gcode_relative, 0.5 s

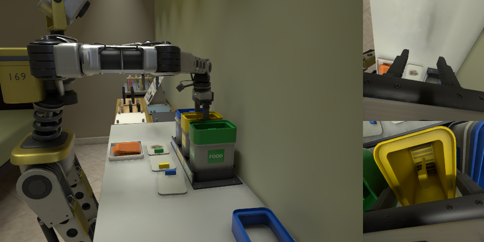R 537 -9 176, 1 0 -100, 5 100 0, 104. L 399 413 251, 0 0 -100, 100 -5 0, 58. Base. Camera 194 -960 457, 25 93 -27, 96 -26 0

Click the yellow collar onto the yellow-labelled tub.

T1 G91 G1 X-0.2 Y-0.3 Z9.6 A0.0 B0.0 C0.0 S94.0
